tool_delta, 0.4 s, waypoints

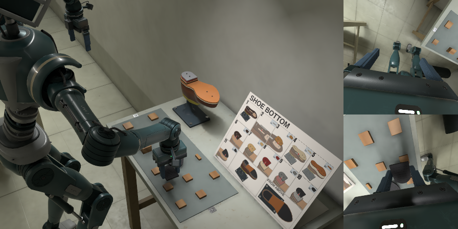R -10 1008 911, 1 100 1, -89 1 -45, 48. L -391 761 1417, 0 100 0, 68 0 -73, 110. Base. Camera 1077, 0 63 78, 100 0 0

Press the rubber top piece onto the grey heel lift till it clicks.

R407429413500500498491 L500500500 B500500500
